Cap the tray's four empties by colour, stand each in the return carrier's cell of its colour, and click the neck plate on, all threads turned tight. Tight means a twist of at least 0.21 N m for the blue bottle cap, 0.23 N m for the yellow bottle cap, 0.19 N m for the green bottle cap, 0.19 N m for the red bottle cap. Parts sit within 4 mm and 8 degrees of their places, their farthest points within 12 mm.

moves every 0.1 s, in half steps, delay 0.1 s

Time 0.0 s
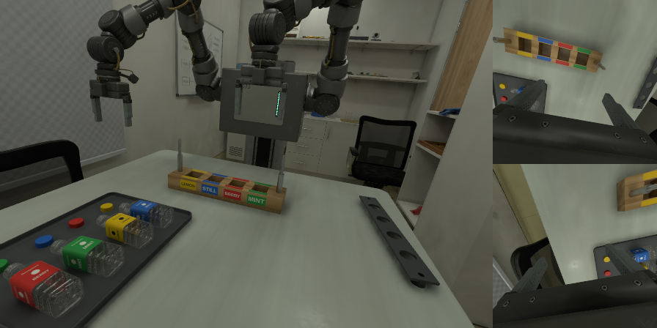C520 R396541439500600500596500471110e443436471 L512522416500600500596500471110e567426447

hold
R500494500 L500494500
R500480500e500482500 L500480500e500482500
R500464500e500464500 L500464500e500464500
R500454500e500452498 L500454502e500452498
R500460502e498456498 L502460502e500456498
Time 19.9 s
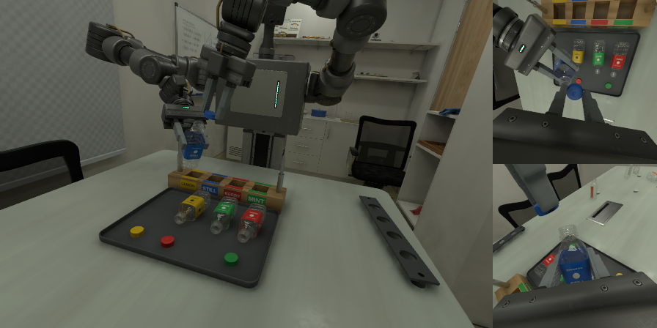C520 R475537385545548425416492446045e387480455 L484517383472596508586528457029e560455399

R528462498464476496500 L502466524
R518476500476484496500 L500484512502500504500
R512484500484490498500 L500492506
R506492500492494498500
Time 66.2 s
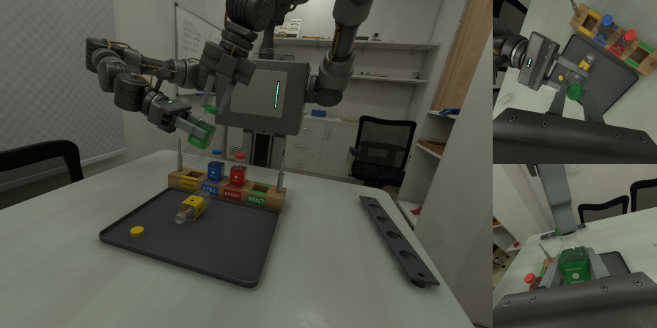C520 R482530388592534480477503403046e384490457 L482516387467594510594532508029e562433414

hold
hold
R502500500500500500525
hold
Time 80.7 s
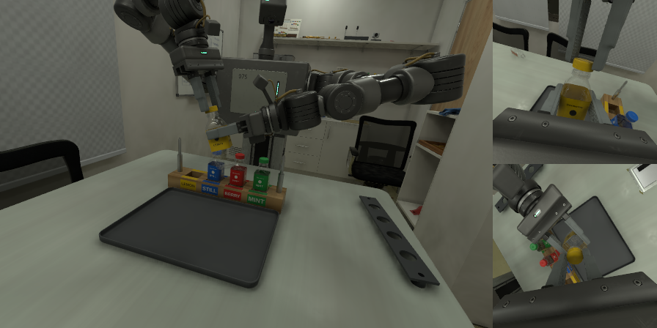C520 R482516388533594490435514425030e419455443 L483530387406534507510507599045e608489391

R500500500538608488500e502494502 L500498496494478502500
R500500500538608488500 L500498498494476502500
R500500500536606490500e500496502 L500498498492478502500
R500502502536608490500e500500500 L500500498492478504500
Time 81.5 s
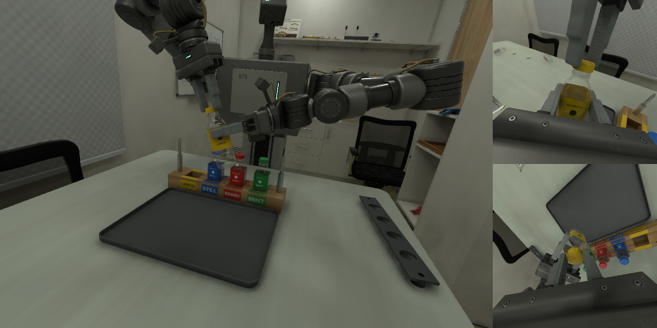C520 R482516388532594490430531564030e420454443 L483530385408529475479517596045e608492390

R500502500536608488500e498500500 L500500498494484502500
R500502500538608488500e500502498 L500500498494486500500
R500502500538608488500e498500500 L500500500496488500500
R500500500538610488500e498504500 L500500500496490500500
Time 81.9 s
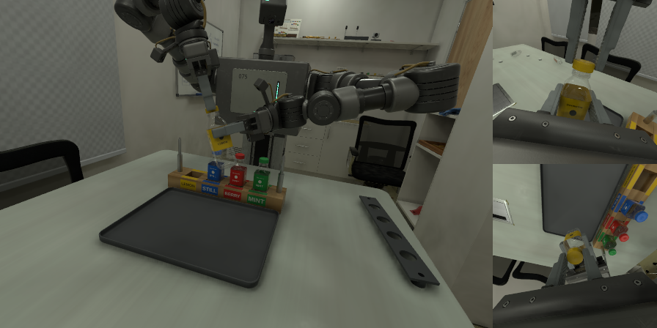C520 R482517388532594490494513599030e420454443 L483530384411527464469520593045e605494390

R500500502536610488500e500500500 L500498502498492500500
R500500500536606490500 L500498502498496500500
R500500500532592490500e500496502
R500502500526580492500
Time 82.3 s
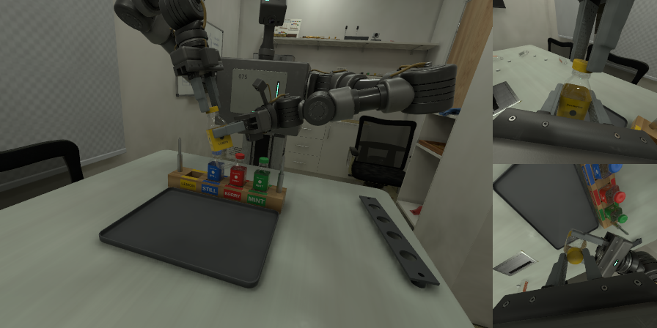C520 R482517388532594490561487578030e420455443 L483530384413526458463521591045e604494389

R500500500520562494500
R500500500518550494500
R500500498514540496500e502496502
R500502498512534496500e502488506 L500500500
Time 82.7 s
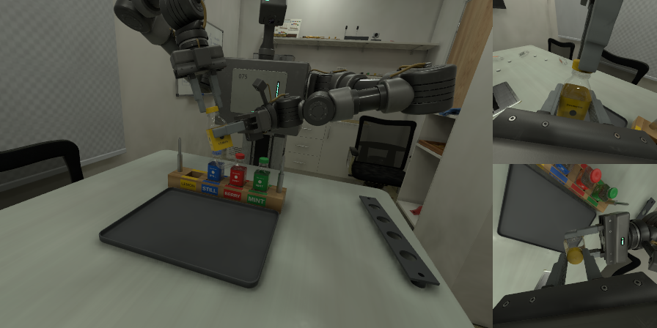C520 R482517388533594490587474541030e420456442 L483530384413526458463521591045e604494389

R500500500510532498500
R500500500508530498500
R500500500506524498500
R498500498506516498500
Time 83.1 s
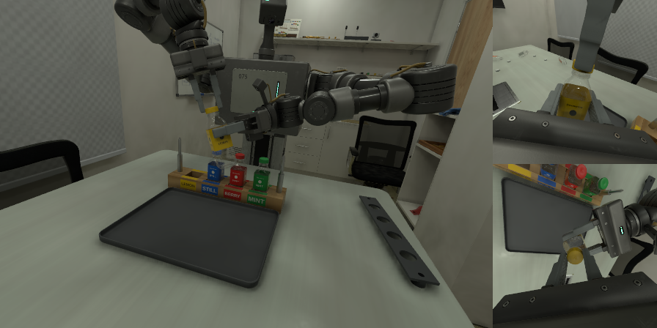C520 R483517388532594490593470520030e420454443 L483530384413526459464521591045e604494389

R500500498504512498500
R500500500504512498500
R500500500504512500500
R500500500504512500500
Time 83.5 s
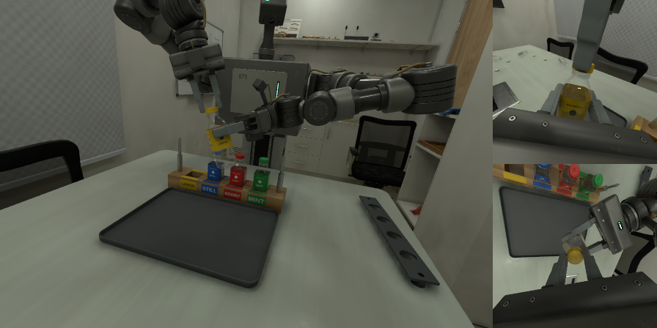C520 R483517388533594490594468511030e420455443 L483530384412526460464521591045e604494389

R500500498504512500500
R500500500502512498500
R500500500502512498500
R500500500504512498500
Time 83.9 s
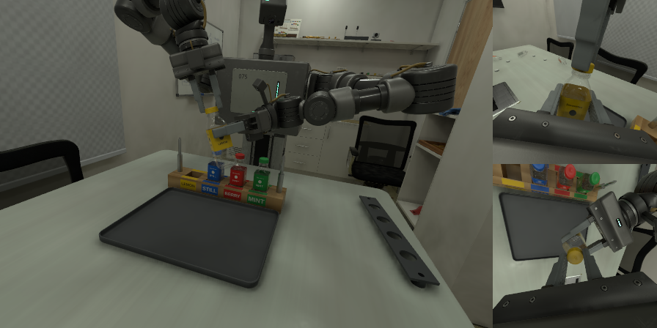C520 R483517388533594491595468504030e420456442 L483530384412526460464521591045e604494389

R500500500500498500500 L500500500500500500500
L500500500
hold
hold
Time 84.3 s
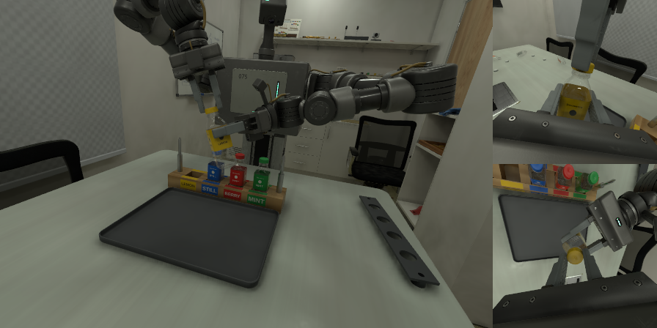C520 R483517388533594490594467503030e419456442 L483530384412527460465521591045e604494389

hold
R500498500502508500500
R500500500506518498500
R500500500508524498500
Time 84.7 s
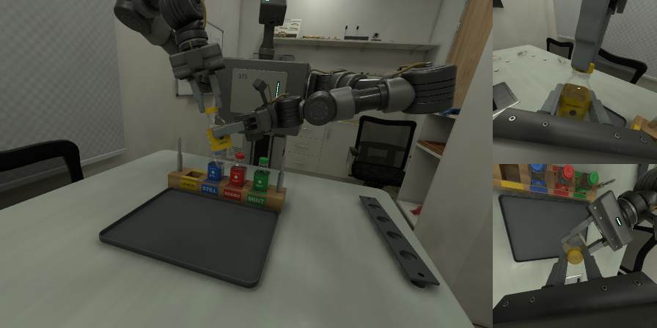C520 R482517388532594490595467501030e420456442 L483530385412526460465521591045e604494389

R500500500508526496500
R500500500500498500500 L500500500500500500500
hold
hold
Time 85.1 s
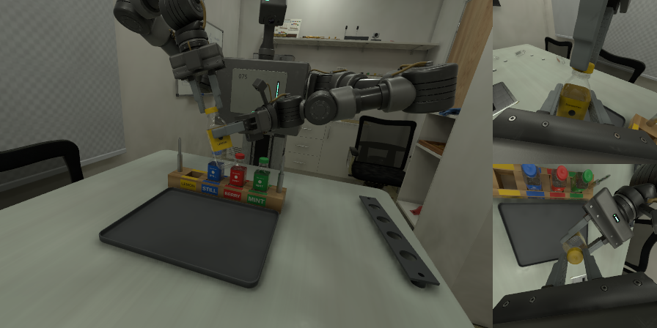C520 R483517388533594491594467495030e419457442 L483530384412527461466521592045e604494389

hold
hold
L500500502500500500525
hold
hold
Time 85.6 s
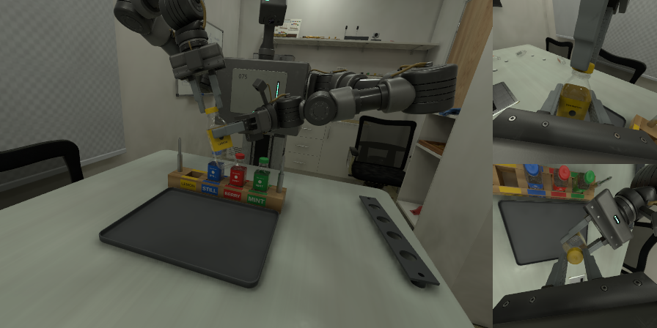C520 R483517388533594491594467496030e420457442 L483530385412527461465521592047e604494389

hold
L500498500
R490502502 L510496504
R478504504 L522492510
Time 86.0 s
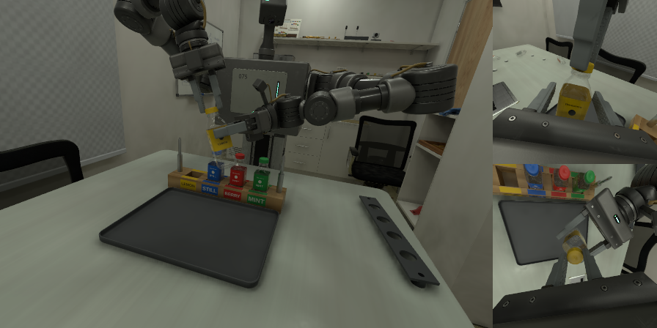C520 R483517388533594491594467496030e420457442 L483530385412527461465520592070e604494389

R460510512498496502500 L548488520
R450516520498490504500e462496522 L570484528504498498506
R448524536498476510500e464490526 L594492529514496494500
R456530552496462516500e472488524 L610508525524492488500
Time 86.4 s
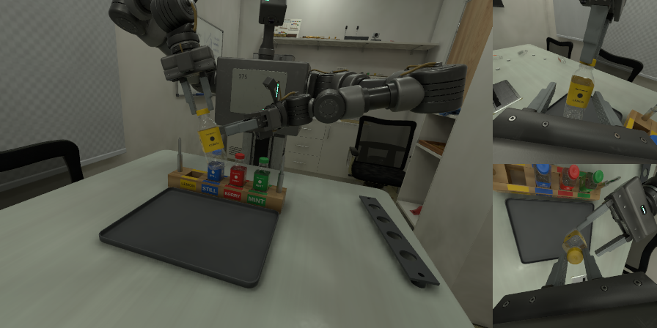C520 R476519390532594491595468499030e414457444 L491528388412527460465520592074e612493392

R460540568494446522500e476482526 L624532515538486480500
R455546580494436526500e482470530 L632550505550480472500
R451550588496430528500e484470530 L634560499558476468500
R449552592496428528500e486478526 L638564497558472466500
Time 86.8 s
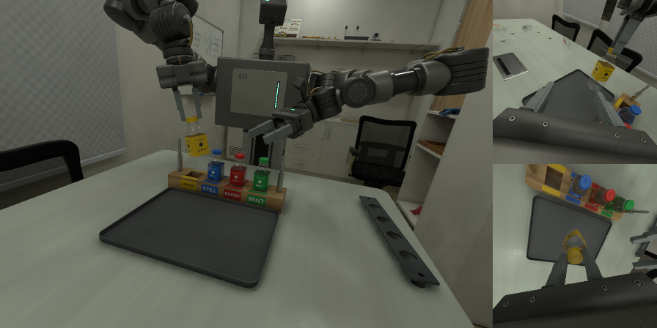C520 R467526402521598496593481531030e409453449 L514532391419545462459503591076e630481402

R455548586498432526500 L640564499558466464500e558476554
R462542576498440522500 L642562499554464462500e548488546
R480532574500458516500 L644562499552460462500e542502538
R498524576500474510500 L644560497548458462500
